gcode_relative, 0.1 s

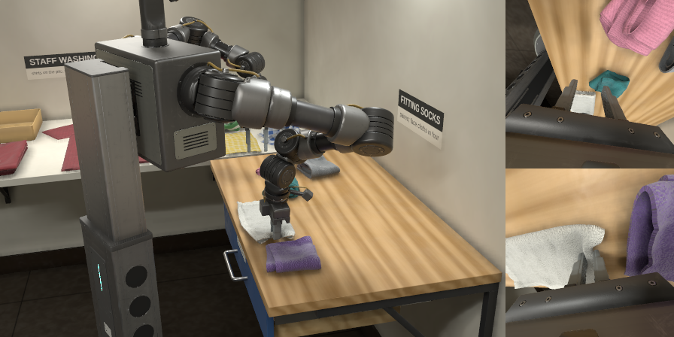R 284 -174 816, 8 18 -98, -38 -90 -20, 14. L 483 177 929, -22 -30 -93, 82 -58 0, 45. Base. Camera -628 -1363 1608, 54 76 -37, 81 -59 -3

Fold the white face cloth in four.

T1 G91 G1 X0.4 Y1.2 Z0.2 A0.3 B0.2 C0.1 S6.8
